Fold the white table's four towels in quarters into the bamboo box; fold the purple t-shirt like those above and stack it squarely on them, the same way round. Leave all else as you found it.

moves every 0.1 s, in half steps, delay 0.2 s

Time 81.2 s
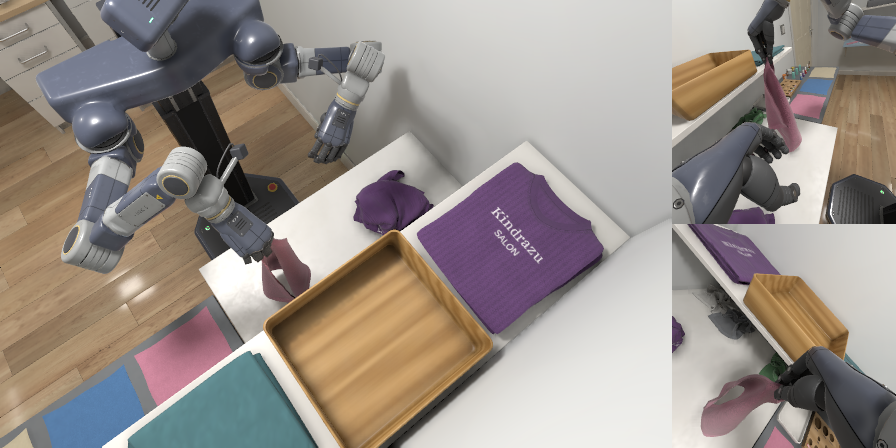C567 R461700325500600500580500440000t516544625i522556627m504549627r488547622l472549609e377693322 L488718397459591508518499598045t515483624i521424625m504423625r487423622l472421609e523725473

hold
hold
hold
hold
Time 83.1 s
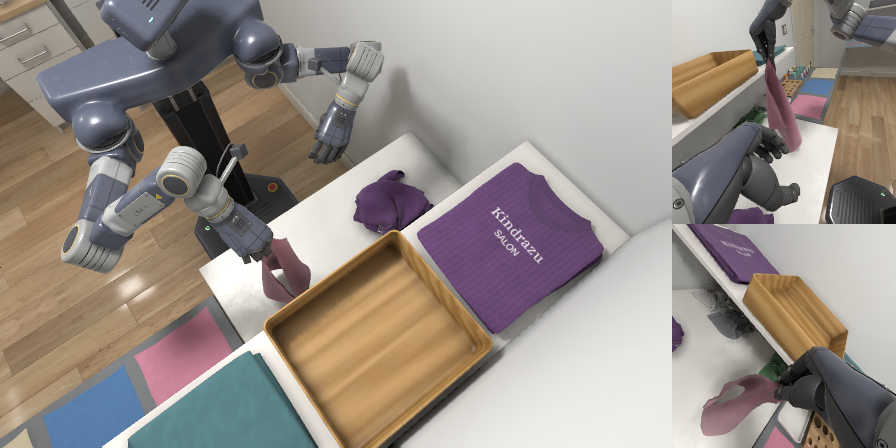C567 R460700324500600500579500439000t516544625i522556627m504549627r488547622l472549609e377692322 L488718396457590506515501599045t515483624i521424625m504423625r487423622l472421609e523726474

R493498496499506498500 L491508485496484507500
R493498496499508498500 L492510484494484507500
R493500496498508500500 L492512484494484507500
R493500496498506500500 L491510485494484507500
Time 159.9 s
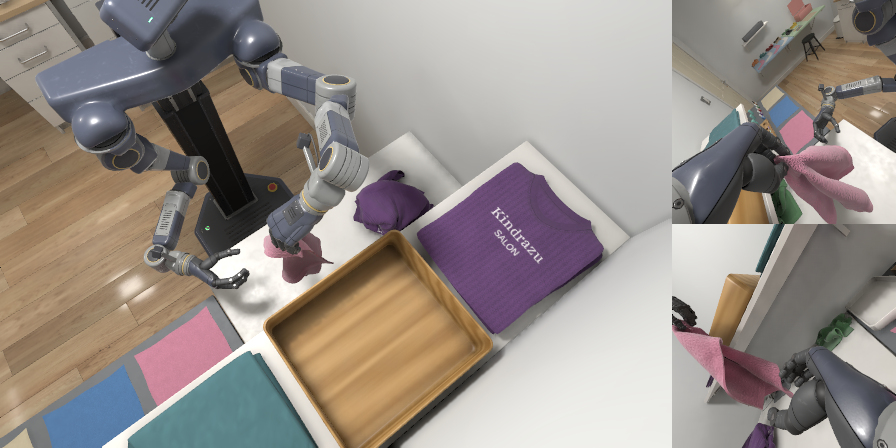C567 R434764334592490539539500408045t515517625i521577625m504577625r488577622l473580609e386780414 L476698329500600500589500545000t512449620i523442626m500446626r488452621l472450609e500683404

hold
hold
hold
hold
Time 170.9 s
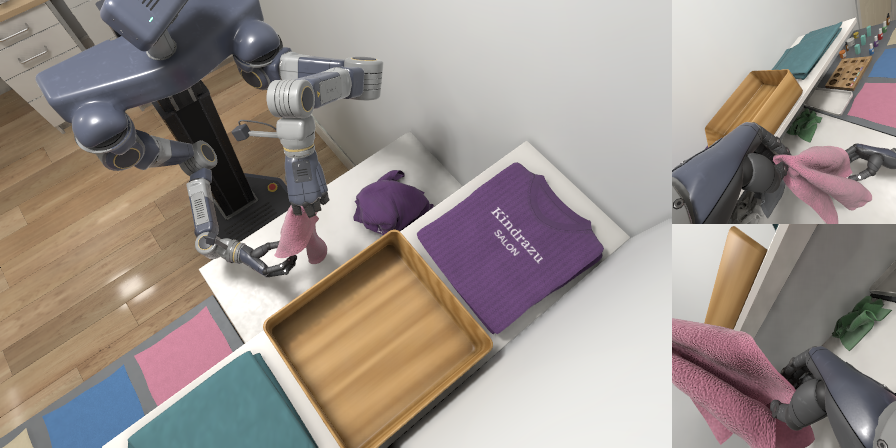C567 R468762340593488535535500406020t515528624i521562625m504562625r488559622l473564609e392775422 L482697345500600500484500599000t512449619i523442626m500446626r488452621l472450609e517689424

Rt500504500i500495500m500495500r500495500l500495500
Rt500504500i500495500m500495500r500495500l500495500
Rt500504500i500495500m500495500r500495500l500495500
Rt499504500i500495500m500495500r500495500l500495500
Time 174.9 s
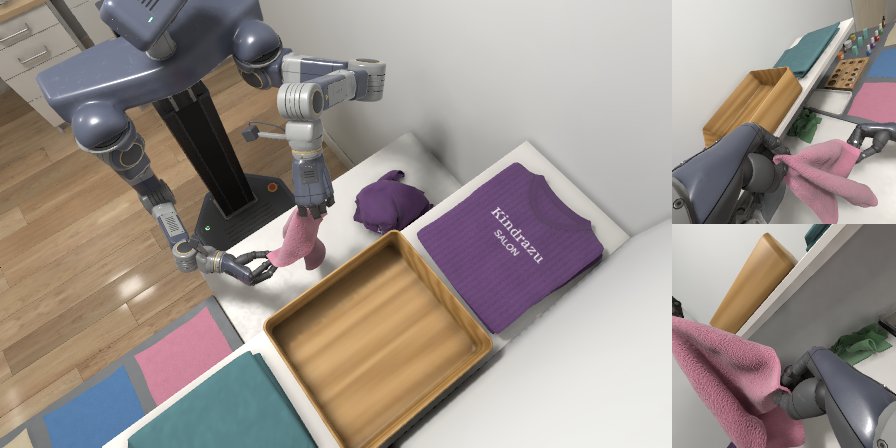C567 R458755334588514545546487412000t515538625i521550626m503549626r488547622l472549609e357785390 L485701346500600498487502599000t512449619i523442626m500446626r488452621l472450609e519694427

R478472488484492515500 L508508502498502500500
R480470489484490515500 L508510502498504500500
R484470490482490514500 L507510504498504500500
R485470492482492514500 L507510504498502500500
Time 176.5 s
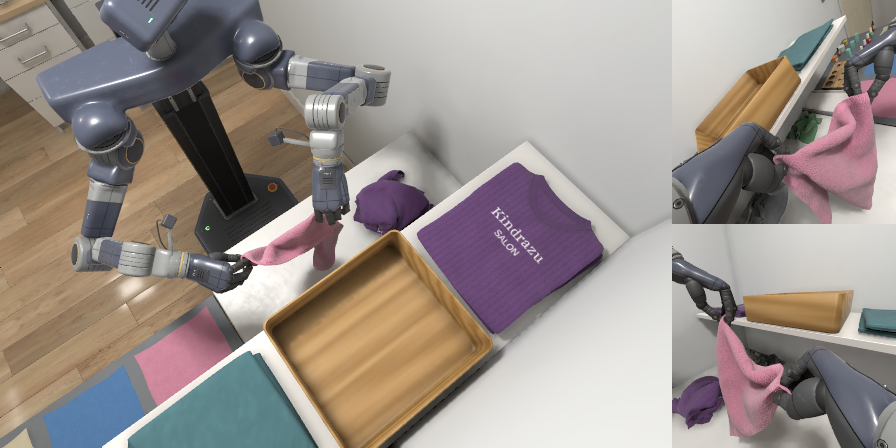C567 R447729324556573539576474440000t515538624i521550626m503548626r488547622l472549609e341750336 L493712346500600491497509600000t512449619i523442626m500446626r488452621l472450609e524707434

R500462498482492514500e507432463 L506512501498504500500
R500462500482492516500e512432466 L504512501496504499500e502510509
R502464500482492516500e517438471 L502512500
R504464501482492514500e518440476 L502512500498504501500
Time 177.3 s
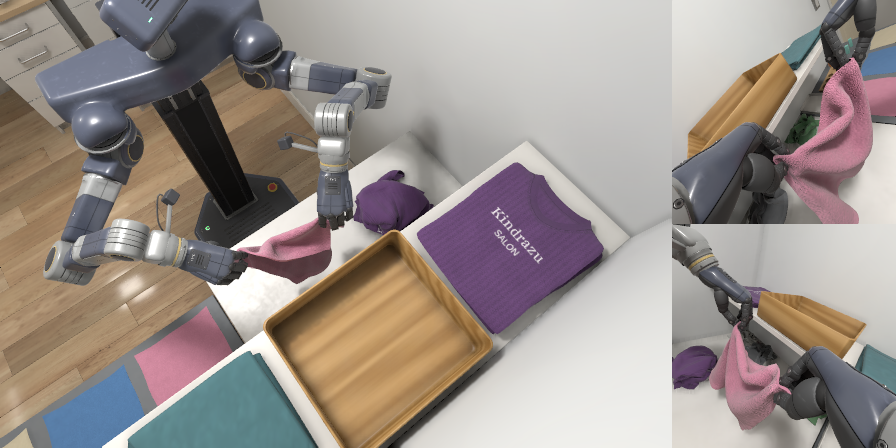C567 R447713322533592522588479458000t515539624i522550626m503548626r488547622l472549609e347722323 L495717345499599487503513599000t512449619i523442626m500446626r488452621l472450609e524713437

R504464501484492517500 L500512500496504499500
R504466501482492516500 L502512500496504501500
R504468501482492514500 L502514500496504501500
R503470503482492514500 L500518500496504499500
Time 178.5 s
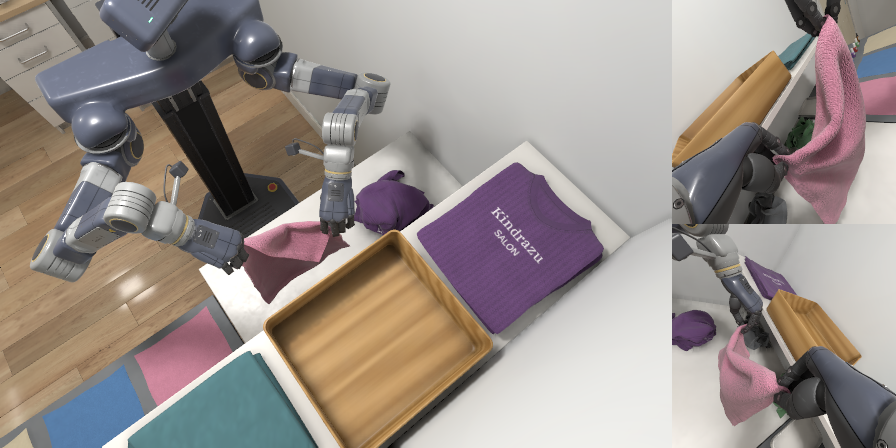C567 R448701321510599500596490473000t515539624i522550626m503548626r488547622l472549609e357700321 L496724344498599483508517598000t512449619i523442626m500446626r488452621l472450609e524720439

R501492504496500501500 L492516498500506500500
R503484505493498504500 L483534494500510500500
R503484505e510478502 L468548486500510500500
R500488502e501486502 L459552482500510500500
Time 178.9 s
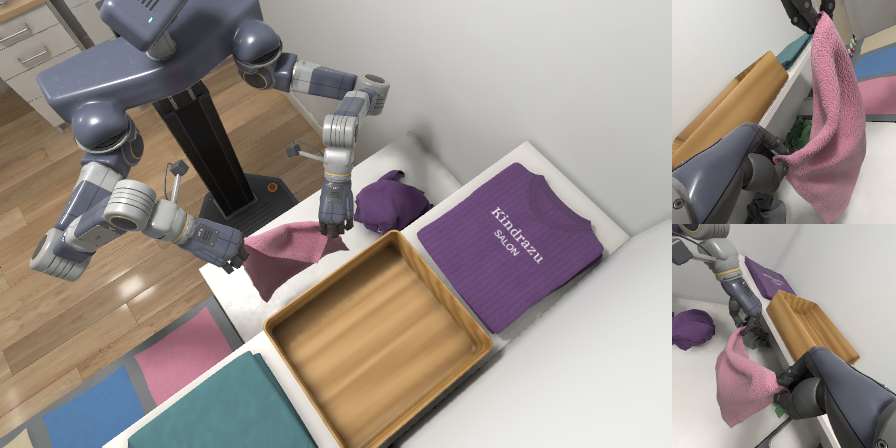C567 R448700321510600498596490473000t515539624i522550626m503548626r488547622l472549609e357700321 L495727343498599483511517598000t512449619i523442626m500446626r488452621l472450609e524721439

R498492501 L464540487500508500500
L477524492t509471481
Lt507480488i497522490m504511494r499498501l500498500
L498502501t504499500i498510496m503504497r500495500l500494500
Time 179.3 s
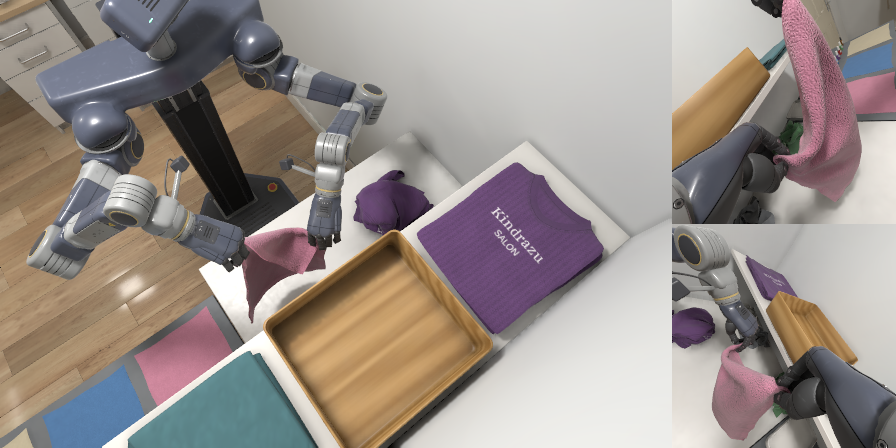C567 R449698321509600497596491474000t515539624i522550626m503548626r488547622l472549609e358696321 L488737339497599484517517597000t512449620i523442626m500446626r488452621l472450609e522728436

Lt503513505i498502499m502498499r500491500l500491500
Lt503516505i498501499m502497499r500492500l500494500
R498498501 Lt504519506m502497499l500495500
Lt504517504i498504498m503498499
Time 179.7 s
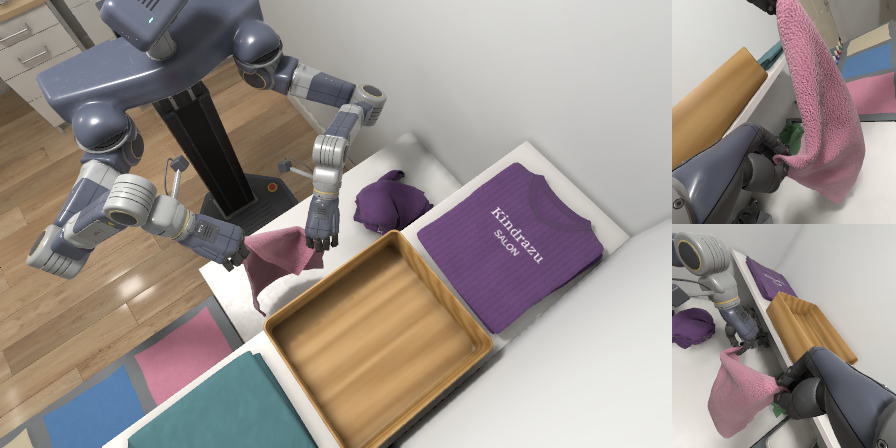C567 R449698321509600497596491474000t515539624i522550626m503548626r488547622l472549609e358696321 L488737339497599483517517597000t513454621i522439627m502443626r488444621l472442609e522729436

Lt503509502
Lt500503500i499501498m502495500r500496500l500496500
Lt499498499i498501498
Lm502495500
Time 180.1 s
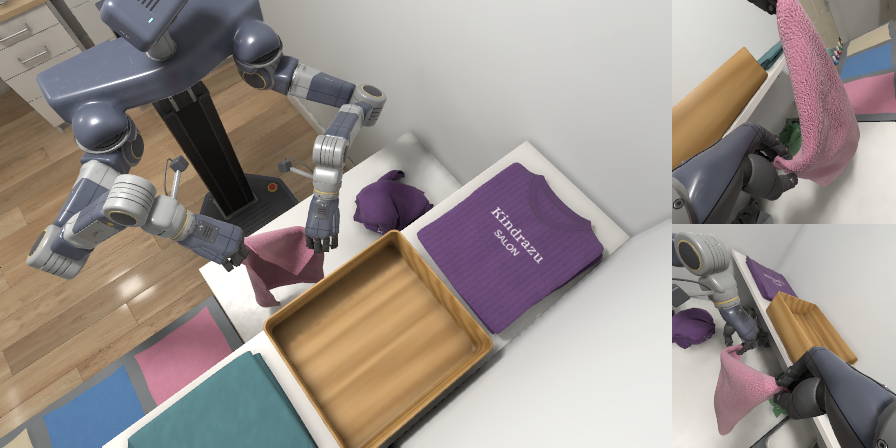C567 R449697321509600497596491474000t515539624i522550626m503548626r488547622l472549609e358696321 L488737339497599483517517597015t516471626i522439626m504442625r487441622l472439609e522729436

hold
Lt499502500i498501499m502493501r500497500l500497500
Li498501499m501493501
Lt500505500i497499499m501491501r500495500l500495500
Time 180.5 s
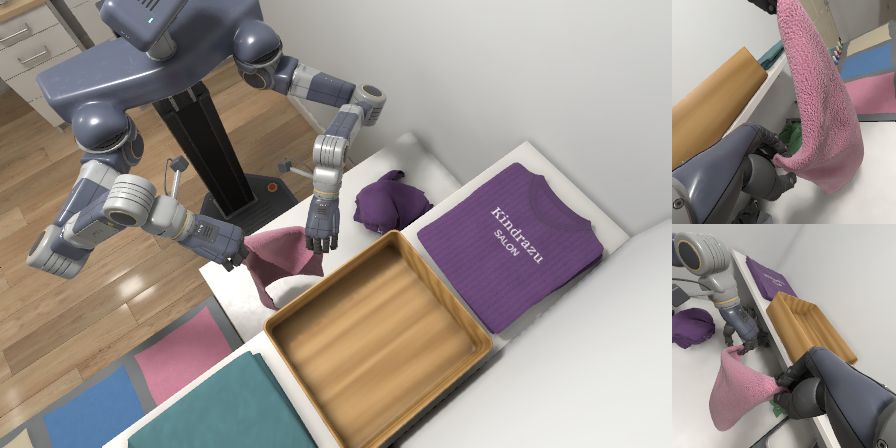C567 R449697321509600497596491474000t515539624i522550626m503548626r488547622l472549609e358696321 L488737339497599483517517597016t515468625i522436625m505438624r487438622l472436609e522729436

Li497500499m501491501r500496500l500496500
hold
hold
Lt500504500i497502499m502492501r500496500l500496500
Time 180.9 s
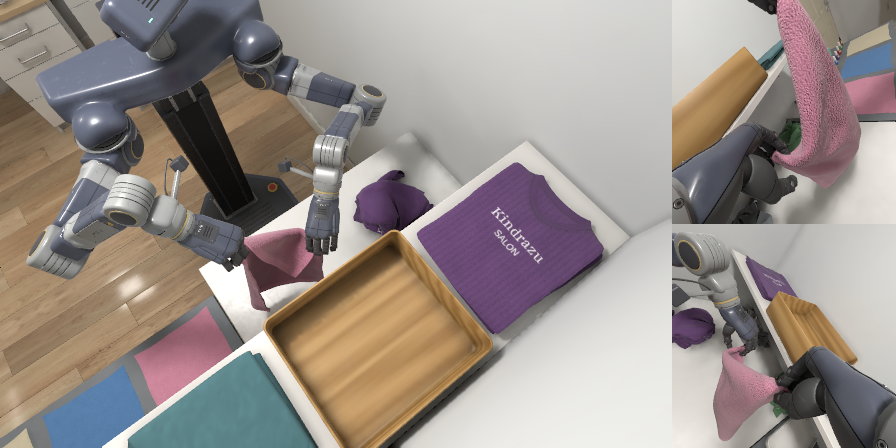C567 R449697321509600497596491474000t515539624i522550626m503548626r488547622l472549609e358696321 L488737339497599483517517597027t515473625i521429626m504432625r487433622l472431609e522729436

hold
hold
Li497506499
Lt500504500i497504498m503492500r500497500l500497500
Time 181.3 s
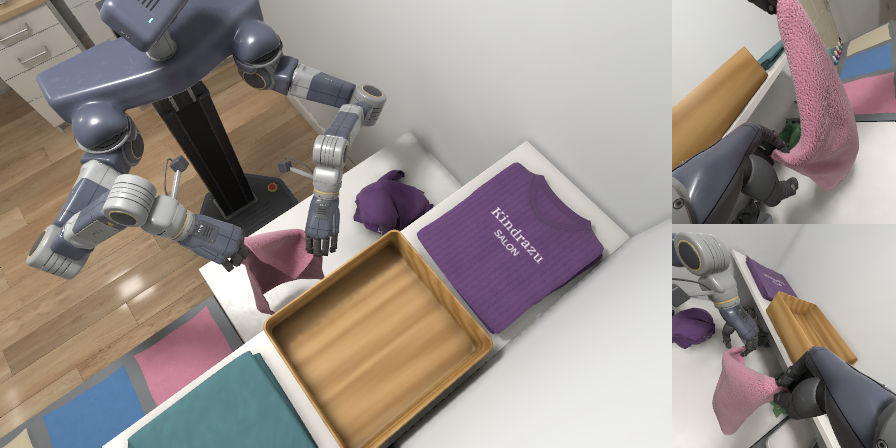C567 R449697321509600497596491474000t515539624i522550626m503548626r488547622l472549609e358696321 L488737339497599483517517597034t515476625i521426626m504428625r487429622l472428609e522729436

Lm503491500
hold
Li497507499m503493501
Lt500504500i496505499m503490501r500496500l501496500
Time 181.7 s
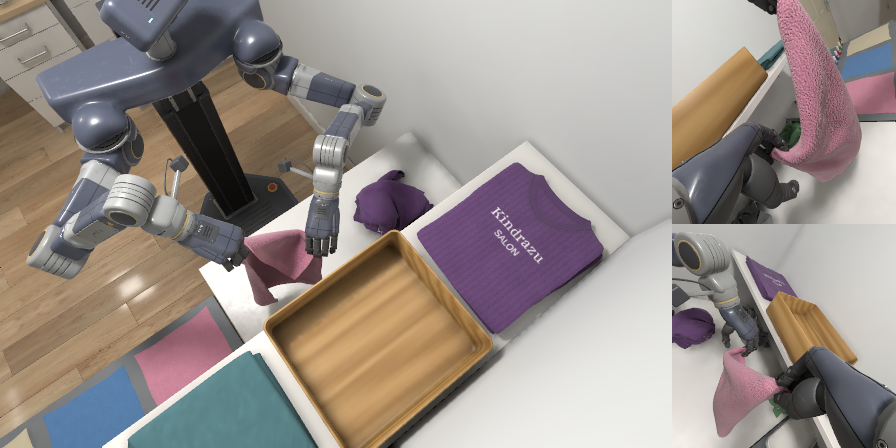C567 R449697321509600497596491474000t515539624i522550626m503548626r488547622l472549609e358696321 L488737339497599483517517597040t515479625i521423625m504426624r487426622l472425609e522729436

hold
L499498504m503490502l500497500
L506494510500500502500t500501500e504496509
L516492518501500506500
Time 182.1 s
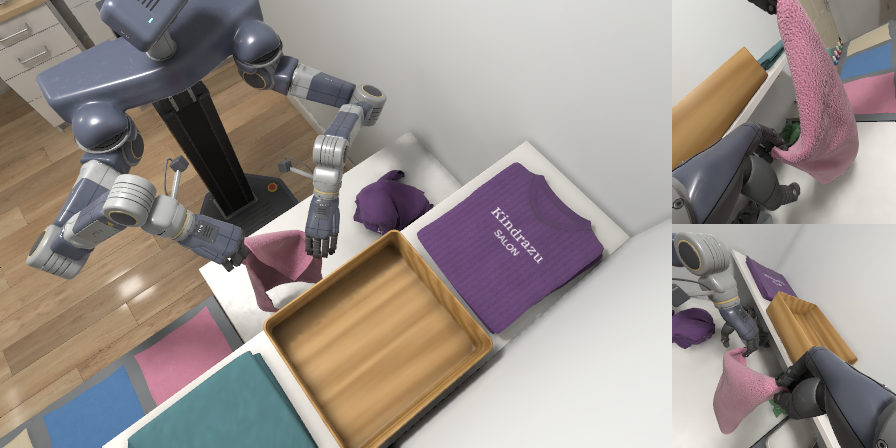C567 R449697321509600497596491474000t515539624i522550626m503548626r488547622l472549609e358696321 L488737339497599483517517597046t515483625i521421625m504423624r487423622l473421609e522729436

L531486532503498513500i496509500
L547482544506496518500
L553482552507496522500i496510499
L548482555508496527500i496511499e504510542
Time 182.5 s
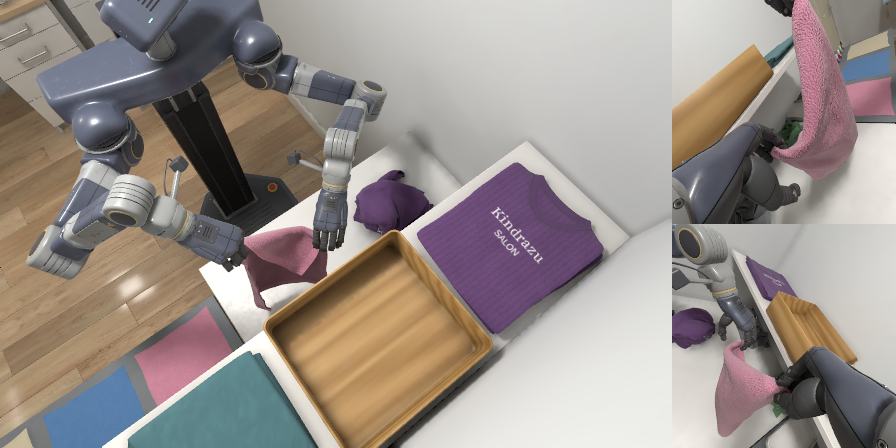C567 R448697321509600497596491474000t515539624i522550626m503548626r488547622l472549609e358696321 L493735344490598485514517598047t515483625i521420626m504422625r487422622l472421609e523729440

L538488548508494527500i497512498e501512537
L525494541508492527500i497512498m504493502e499514531
L518500537508488525500i497513498
L514502534506488524500i496512498m504493502
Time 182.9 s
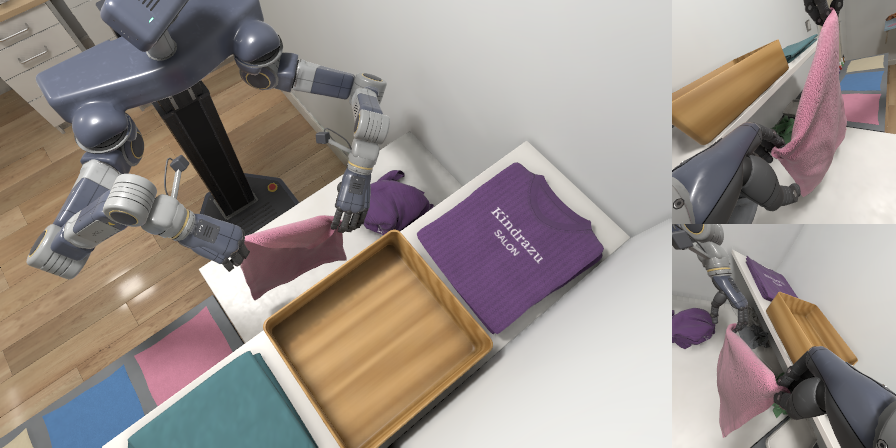C567 R449697321509600497596491474000t515539624i522550626m503548626r488547622l472549609e358696321 L502732356471595489507514599047t515483625i521421626m504423625r487422622l472421609e523732449

L510502535506488524500i496512497
L508504535508488525500
L505506532508488525500i496512497
L501506529506488524500
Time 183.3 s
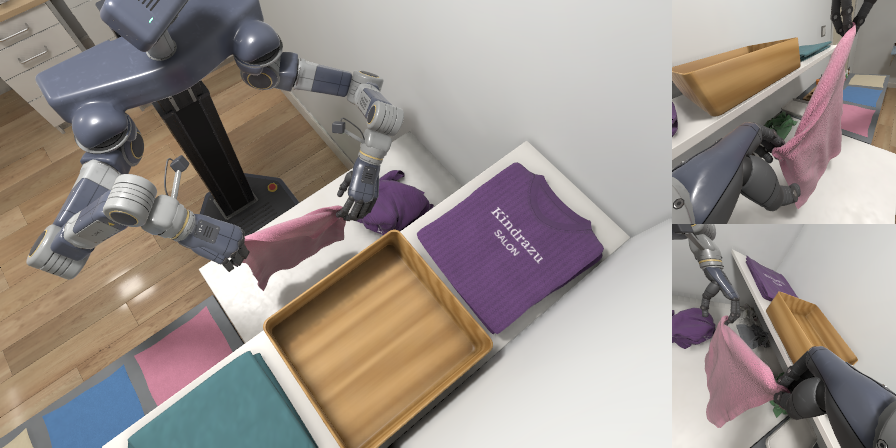C567 R449698321509600497596491474000t515539624i522550626m503548626r488547622l472549609e358696321 L504733363455589490496509600045t515483625i521423626m504424625r487422622l472421609e522736455

L497508528507488520500m503491503
L494510523506490518500
L494508515505492514500
L498504510504496507500
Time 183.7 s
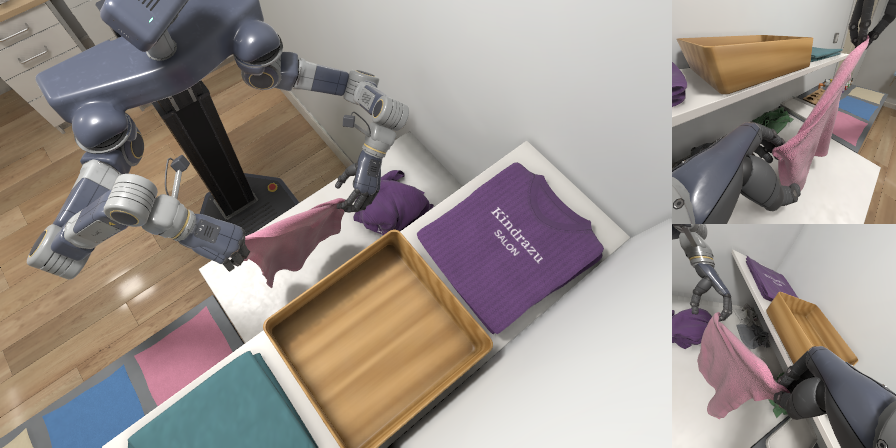C567 R449698321509600497596491474000t515539624i522551626m503548626r488547622l472549609e358696321 L503734370439579489485502599045t515483625i521423625m504424625r487422622l472421609e519743462

L499502506501498502500m503491502
L500502502
Li496513497
hold
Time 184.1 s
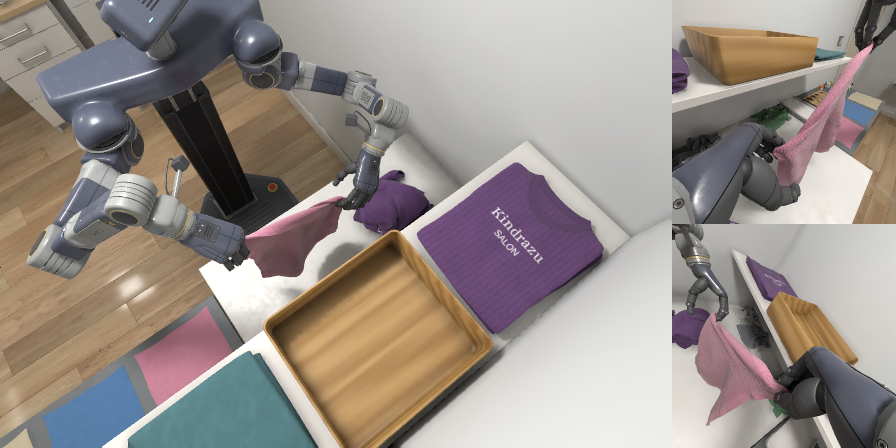C567 R449698321509600497596491474000t515539624i522551626m503548626r488547622l472549609e358696321 L502735371436576489483500599045t515483625i521422625m504423626r487422622l472421609e519744463

hold
hold
Lm503491501
hold
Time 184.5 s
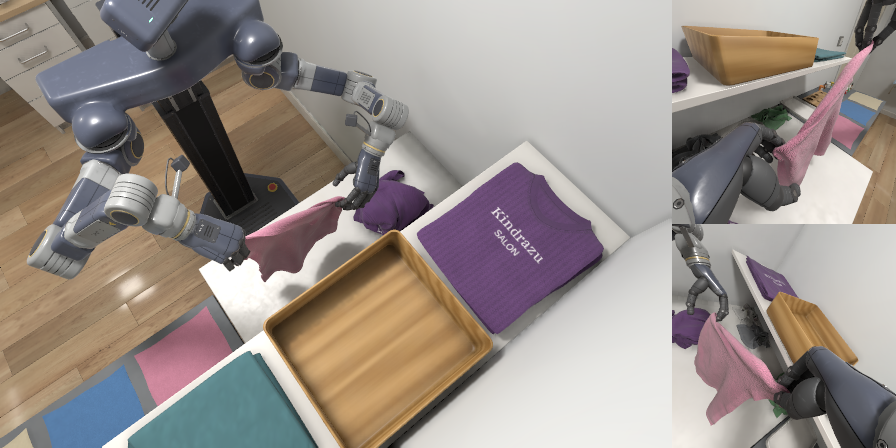C567 R449698321509600497596491474000t515539624i522551626m503548626r488547622l472549609e358696321 L502735371436576489483500599045t515483625i521422625m504423626r487422622l472421609e518744463

hold
Li496513497
hold
Li496514497
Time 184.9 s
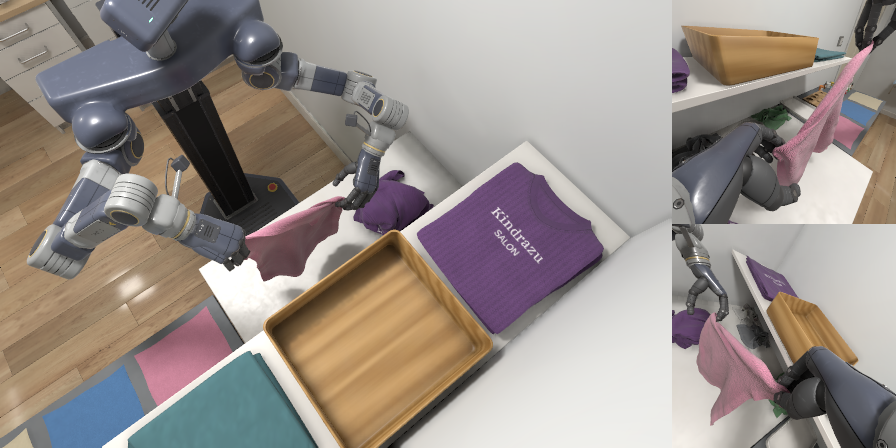C567 R449698321509600497596491474000t515539624i522551626m503548626r488547622l472549609e358696321 L502735371436576489483500599045t515483625i521423625m504424625r487422622l472421609e518744463

Lm503490502
hold
Li495514497
hold
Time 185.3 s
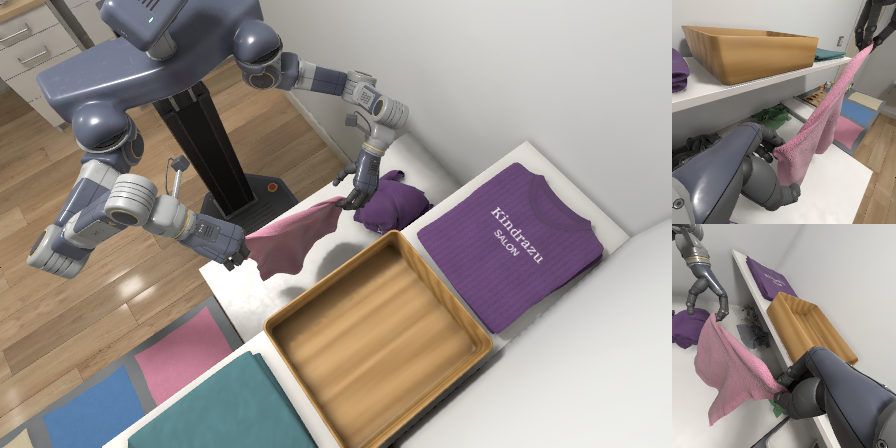C567 R449698321509600497596491474000t515539624i522551626m503548626r488547622l472549609e358696321 L502735371436576489483500599045t515483625i521423625m504424625r487422622l472421609e518744463

hold
hold
Li496515497
Lm504490502
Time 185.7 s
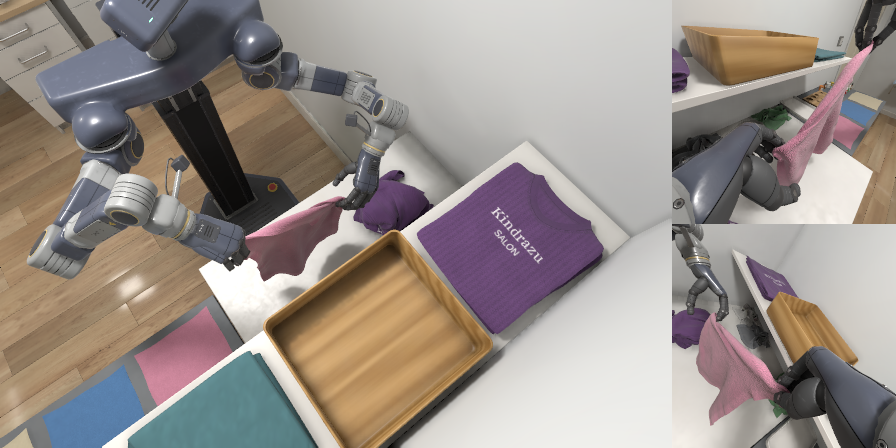C567 R449698321509600497596491474000t515539624i522551626m503548626r488547622l472549609e358696321 L502735371436576489483500599045t515483625i521423625m504424625r487422622l472421609e518744463

hold
hold
Lm504489502
hold
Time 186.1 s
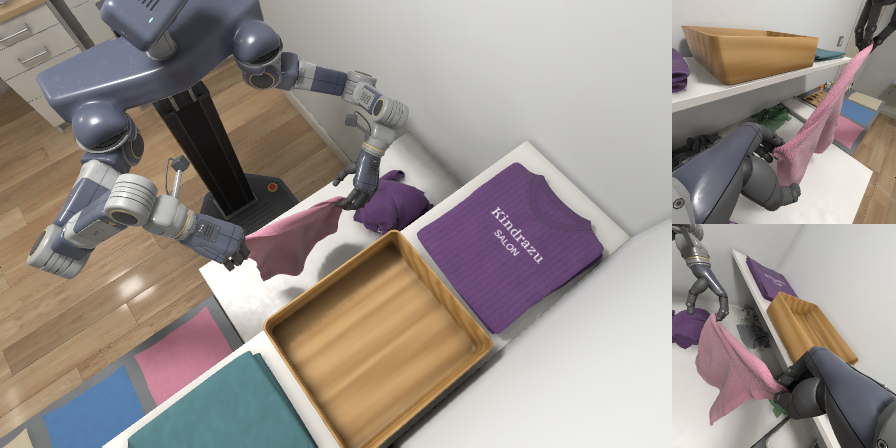C567 R449698321509600497596491474000t515539624i522551626m503548626r488547622l472549609e358696321 L502735371436576489483500599045t515483625i521423625m504424625r487422622l472421609e518744463

hold
L501500502500498502500m505489502
R496498499 L501500502499496506500t500501500m505488502r500499500l500499500
R496500499 L500500500495494511500i496514498
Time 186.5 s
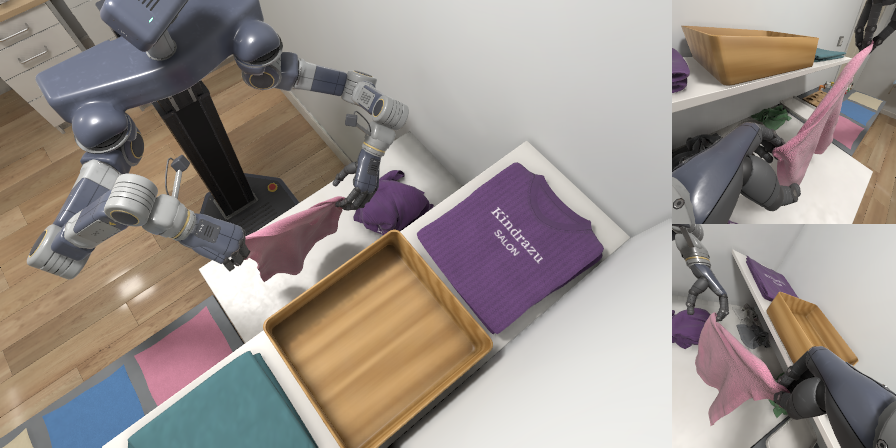C567 R449698321509600497596491474000t515539624i522551626m503548626r488547622l472549609e358696321 L502735371436576489483500599045t515483625i521422625m504423625r487422622l472421609e518744463

R496502499 L500498500492492515500t500502500i496513498m505486501r500498500l500498500
R496502499 L500498500491488518500m505486501e482528514
R494504501 L500500500490486522500t500503500i496512498m505485501r500497500l500497500
R494504501 L500500500488486524500i496512497m505485501r500498500
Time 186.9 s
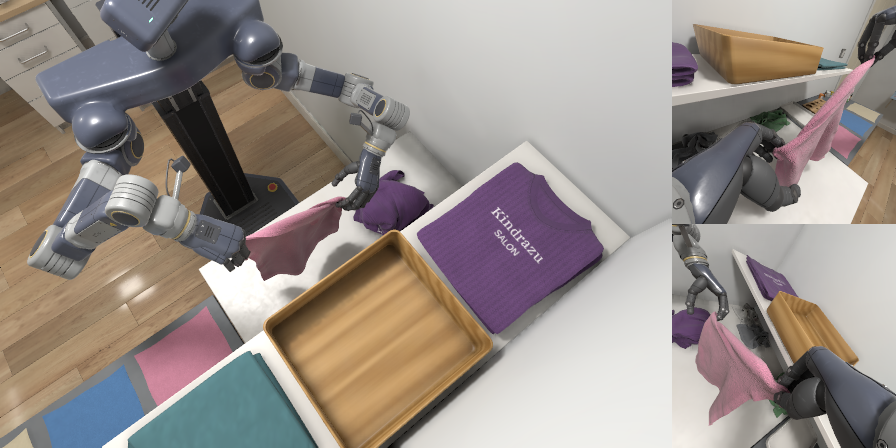C567 R449699321508600497596491474000t515539624i522551626m503548626r488547622l472549609e358697321 L502734370429567481476503597048t515485625i521421626m504422625r487421622l472419609e515749465

R496504499 L500498500488488524500t500503500i496511497m506484500r500498500l500497500
R496504499 L499498498488488524500m506484500
R496504499 L499498498488486524500t500502500i495510498m506484500r500498500l500498500
R496504499 L498498500490486524500r500498500
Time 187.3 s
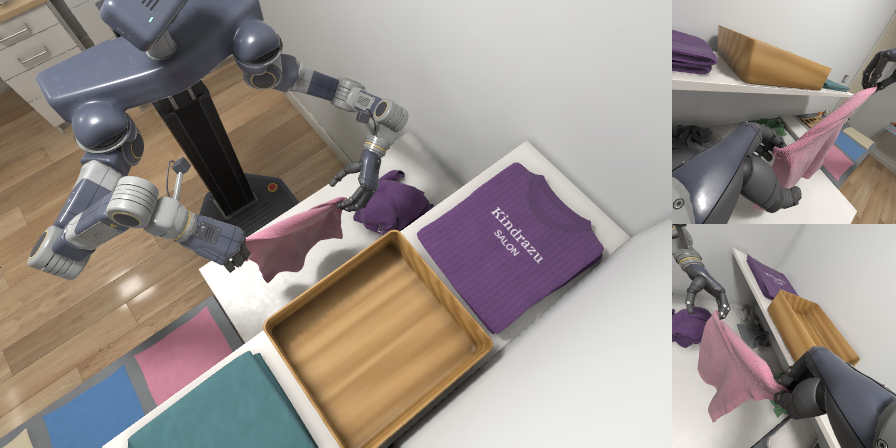C567 R449700321508600497596491474000t515539624i522551626m503548626r488547622l472549609e357698321 L502734369420551468467506594055t515488625i520423625m505413626r487418622l472415609e509758466

R498506501 L496498499490488524500t500502500i502490502m497506500r500497500l500498500e467534508
R498506501 L496500499488488524500i503487502m495511500
R498504501 L496500499488486524500t500503500i504488501m495509500r500497500l501498500
R498504501 L496498499488486524500i503493500m498504500
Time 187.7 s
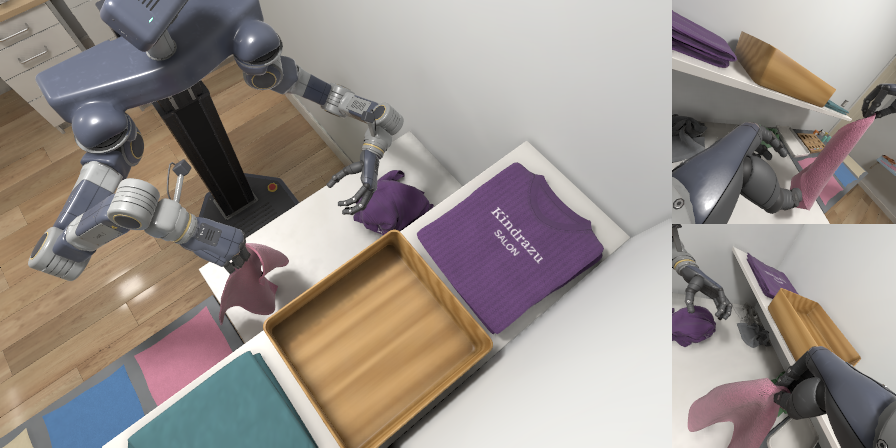C567 R448701321508600497596491474000t515539624i522550626m503548626r488547622l472549609e357699321 L502733368416532456456507590059t515490625i518421625m506410626r487416622l472413609e501766468

R498506501 L496498499490488524500t500503500i502496500m499500500r500498500l500498500
R498506501 L494498499490488524500
R498506501 L494500499488488524500t501503500i500497500m500498500r500498500l500498500
R498504501 L494500499488488524500i500498500
